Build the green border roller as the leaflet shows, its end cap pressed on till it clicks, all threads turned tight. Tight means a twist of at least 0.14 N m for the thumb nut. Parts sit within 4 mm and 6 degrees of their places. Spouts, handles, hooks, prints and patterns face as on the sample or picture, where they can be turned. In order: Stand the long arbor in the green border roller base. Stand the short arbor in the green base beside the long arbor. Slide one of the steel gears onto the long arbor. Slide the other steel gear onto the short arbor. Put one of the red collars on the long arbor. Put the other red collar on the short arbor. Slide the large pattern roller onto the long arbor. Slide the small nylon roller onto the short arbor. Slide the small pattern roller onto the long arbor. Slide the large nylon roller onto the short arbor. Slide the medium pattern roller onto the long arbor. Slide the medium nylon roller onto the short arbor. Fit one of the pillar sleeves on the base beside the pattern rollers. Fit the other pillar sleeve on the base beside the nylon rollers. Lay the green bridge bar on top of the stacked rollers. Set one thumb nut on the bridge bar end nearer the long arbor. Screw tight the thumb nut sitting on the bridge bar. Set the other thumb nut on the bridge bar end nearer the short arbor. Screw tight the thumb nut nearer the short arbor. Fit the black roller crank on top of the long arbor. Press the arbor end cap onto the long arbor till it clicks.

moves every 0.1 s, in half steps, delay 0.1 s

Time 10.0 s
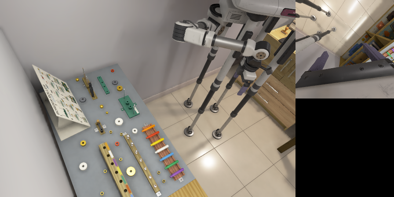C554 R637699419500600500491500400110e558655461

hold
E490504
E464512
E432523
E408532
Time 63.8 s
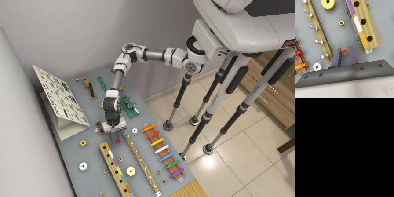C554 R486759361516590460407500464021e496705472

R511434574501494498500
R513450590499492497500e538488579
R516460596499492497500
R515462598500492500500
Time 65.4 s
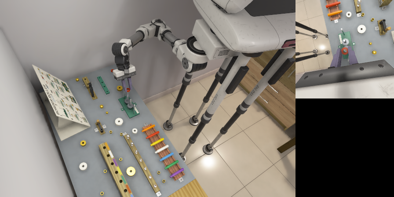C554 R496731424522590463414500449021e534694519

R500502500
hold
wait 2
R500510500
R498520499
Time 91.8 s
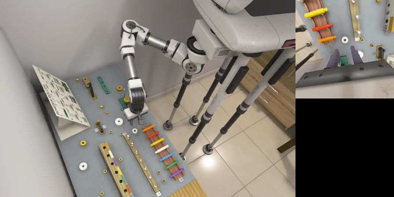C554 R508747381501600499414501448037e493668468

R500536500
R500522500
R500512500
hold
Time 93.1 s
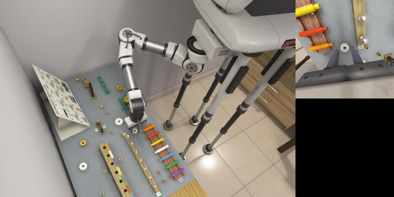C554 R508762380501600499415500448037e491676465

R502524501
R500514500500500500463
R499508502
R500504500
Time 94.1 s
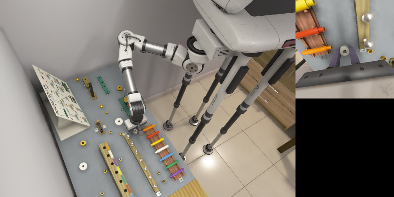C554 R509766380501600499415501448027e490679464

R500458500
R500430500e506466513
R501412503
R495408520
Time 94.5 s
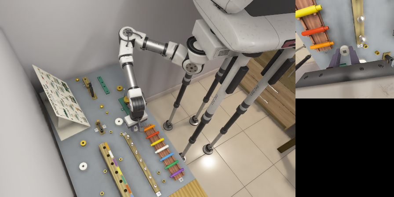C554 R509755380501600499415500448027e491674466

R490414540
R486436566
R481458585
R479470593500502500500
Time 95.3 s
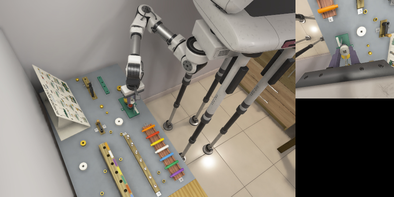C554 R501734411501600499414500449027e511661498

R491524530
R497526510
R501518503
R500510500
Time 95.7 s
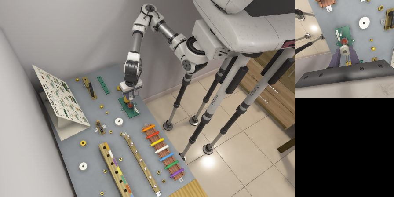C554 R500738417501600500414501449027e516663505

R500506500
hold
hold
hold
R500506500
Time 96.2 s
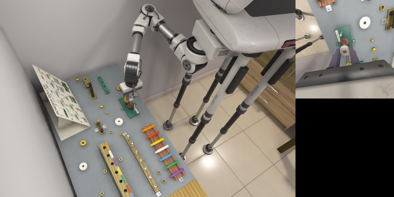C554 R500739417501600500414501449027e516664505

R503512499500498500500
R503514499
R502514501
R500520500
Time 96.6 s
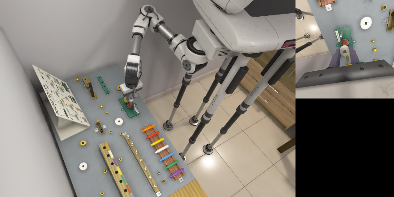C554 R500741417501600500414501448027e516665505

R500526500
R501532498
R501536498
R501534498e493526500
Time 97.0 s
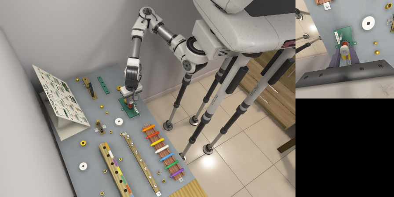C554 R500748417501600500414501448027e515667504

R500530500
R499524502
R499518502
R500510500
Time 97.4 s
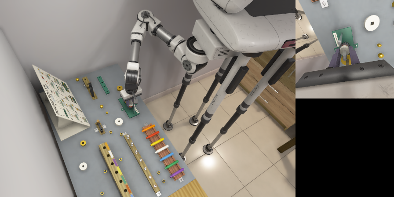C554 R500754417501600500414501448027e513672504

R500504500
hold
hold
R500500500500500500510
R500500500500500500506
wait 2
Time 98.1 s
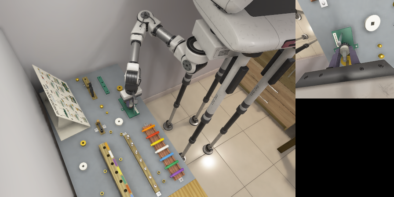C554 R500754417501600500414500448033e513673504

hold
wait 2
R500476500
R500450500
R498424499
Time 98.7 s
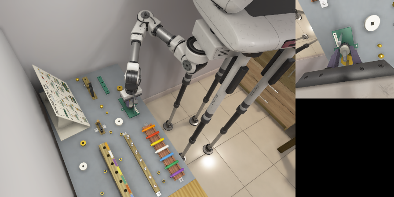C554 R500751417501600500414500448033e514670504

R494408494498504499500
R478422478497516498500
R464450459495528497512
R454484449493536496500
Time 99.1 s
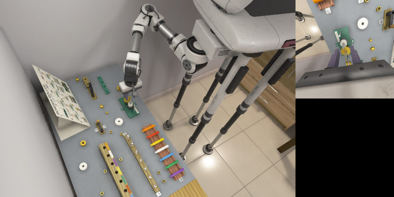C554 R497734414501600498410500455033e514662502

R449508448490536497500
R449518448489536498500
R449520448491536499500
R450522447491536499500
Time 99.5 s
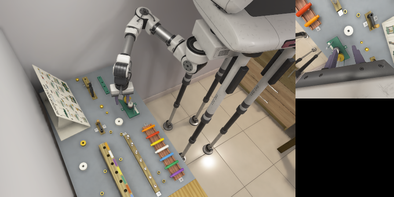C554 R488735404503600492402501478045e508665496

R450522447491538499500
R449520448493538500500
R449520448492536502500
R449520448491536504500
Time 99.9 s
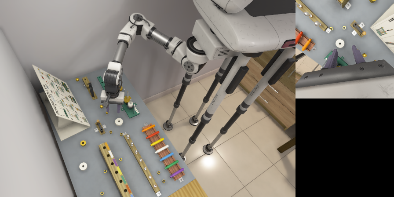C554 R477740392500599486400501506045e501668487

R449520448491536504500
R448518447491536504500
R447518449491536504500
R448520450491536504500
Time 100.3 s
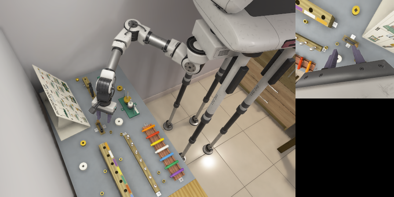C554 R466744381494598480406501533045e496672478

R448520450492536505500
R447520449492536505500
R447520449492536505500
R447520452493536508500
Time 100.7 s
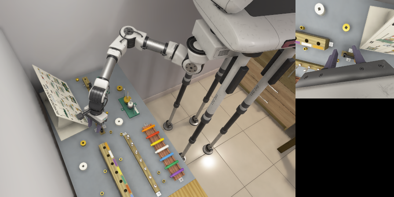C554 R454748370486596477418501558045e491676467

R451518454495534509500
R460516462496528507500
R470514472497522505500
R482514484498512503500
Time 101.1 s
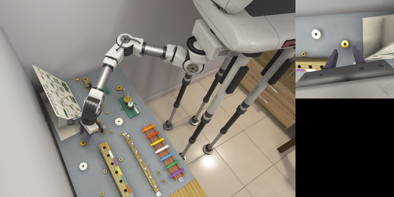C554 R444753360476595479435501576045e488679456

R492514493
R498510499
R500506500500500500500
hold
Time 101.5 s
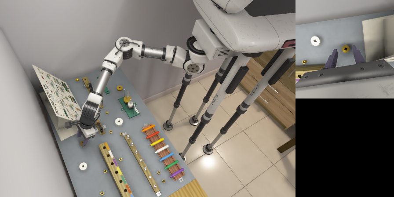C554 R441756358473594479439500579045e488680453

hold
hold
R499518502
R499536502
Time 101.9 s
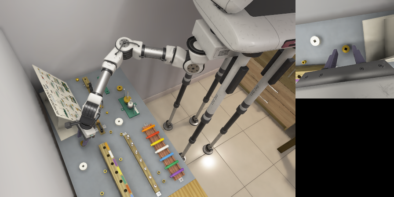C554 R441756358473594479439500579045e488681452

R500540500
R500534500
R500526500
R501516498500500500460
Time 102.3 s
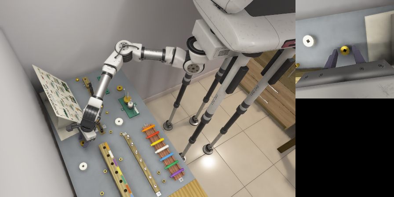C554 R441764358473594479439500580045e488685452

R501508498500500500460
R500504500500500500460
R499502502500500500462
hold
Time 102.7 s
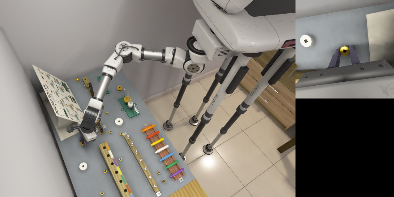C554 R441766358474594479439501580028e488686451

hold
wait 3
R502480501
R504458505
R516436519500496500500
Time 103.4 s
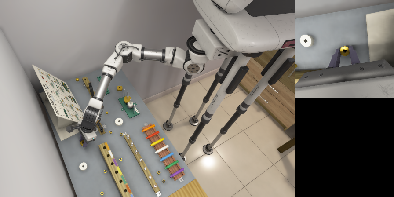C554 R441763358473594479439500580028e488683453

R531428538500494500500
R546438556500490500500
R556456569498488499500
R561466577498486499500
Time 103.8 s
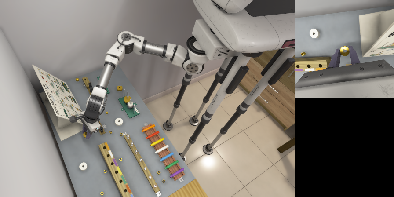C554 R447751365474594478436500577028e490676463

R563470578500486500500
R563470578501486498500
R563470578501486498500
R563470578501486498500
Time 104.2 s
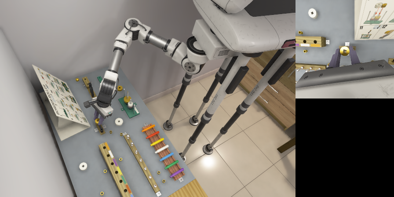C554 R462743384477594475428501569028e501669487

R564470576500486500500
R564470576500486500500e568490581
R563470578501486498500e575492581
R563472578499486497500e584488577
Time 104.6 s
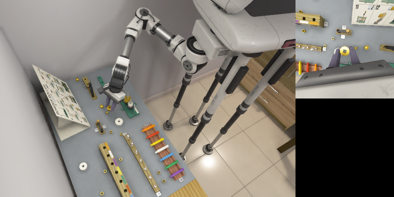C554 R474737399479594473422500562028e512666501

R563472578500486500500
R561470577500486500500
R557472572501486498500
R546484556499490497500
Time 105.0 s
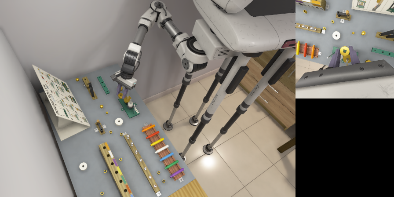C554 R488731416482594471416500554028e532663517

R531498538498492499500
R515508518500496500500
R504512505
R500510500
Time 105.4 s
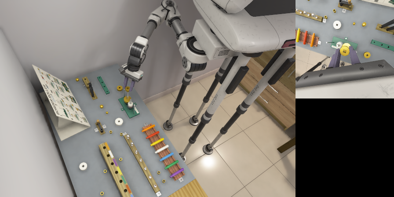C554 R495730425484594470413501549028e544664523

hold
R500500500
hold
hold
R500506500
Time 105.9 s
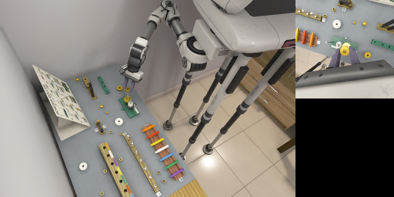C554 R495731425484594470413501549028e544665523

R498514499
R498520499
R500522500
R500524500
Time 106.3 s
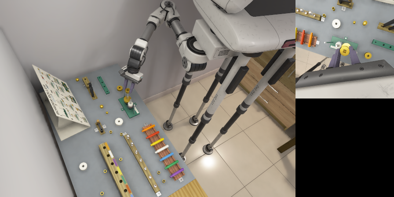C554 R495734424484594470413501549028e543666523

R500524500
R500518500
R500510500
R500506500
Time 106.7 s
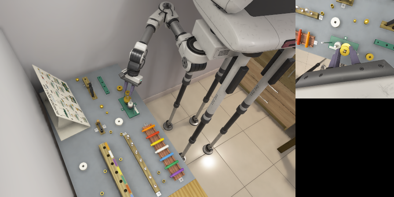C554 R495738424484594470413501549028e542668523

hold
hold
R500500500
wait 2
R500500500
R502502501
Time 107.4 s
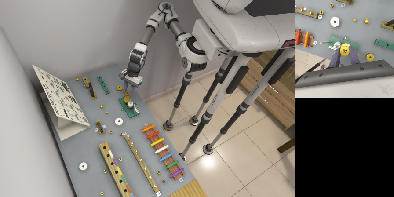C554 R495740424484594470413501549028e542669523

R502506501
R500508500
R498508499
R500510500
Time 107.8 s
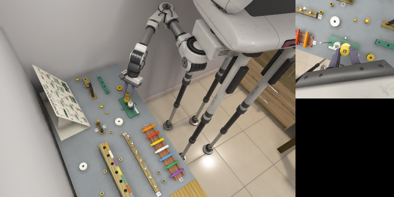C554 R495740424484594469413501549028e542669523

hold
hold
hold
R502504501
R502498501
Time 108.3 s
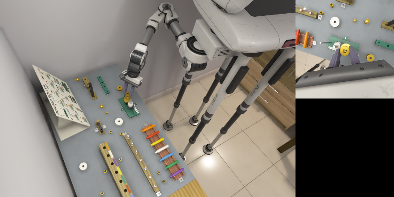C554 R495740424483594469413500549028e542670523

R498496499
hold
R498502499
R500506500
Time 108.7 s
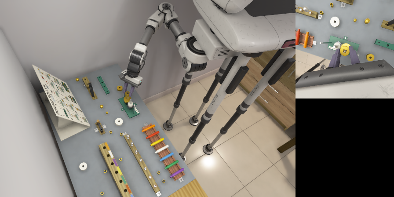C554 R495740424484594470413501549028e542669523

R500506500
R500510500
hold
hold
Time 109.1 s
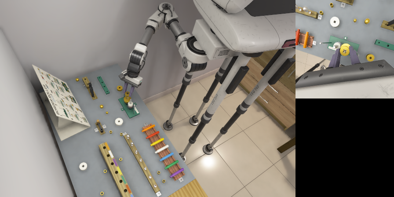C554 R495740424483594469413500549028e542669523

R502504501
R502498501
R500496500
hold
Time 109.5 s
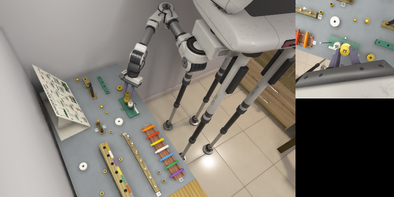C554 R495740424484594470413501549028e542669523

R500502500
R500506500
R500506500
R500506500
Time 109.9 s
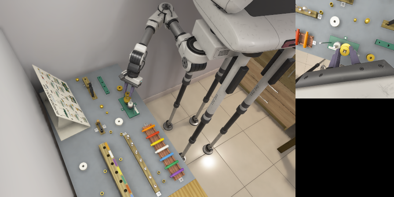C554 R495741424484594470413501549028e542669523

hold
hold
R502500501
hold
R500502500
